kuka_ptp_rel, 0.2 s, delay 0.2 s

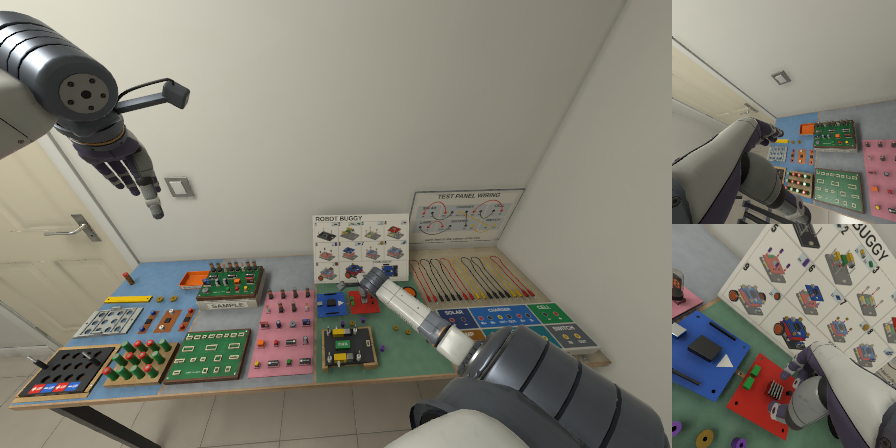R joints -1 35 -2 91 10 -61 42, 498 -470 65, -2 -3 -100, 84 -55 0, 20, tips 15 22 124, 15 71 126, 7 44 74, -9 40 66, -22 39 59. L joints 107 12 -74 78 68 -96 61, 613 -8 589, 0 0 -100, -100 0 0, 96, tips 15 12 123, 21 -106 124, 4 -106 125, -13 -107 122, -28 -104 102. Torso joints 859. Base. Camera 120 -54 788, 65 -50 -57, -61 -80 0

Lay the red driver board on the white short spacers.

R: PTP_REL {A1 -0.01, A2 0.04, A3 0.04, A4 -0.14, A5 0.14, A6 0.14, A7 -0.08}
R: GRIP(20.7)
L: PTP_REL {A1 0.05, A2 -0.20, A3 -0.04, A4 -0.14, A5 -0.02, A6 -0.03, A7 0.04}
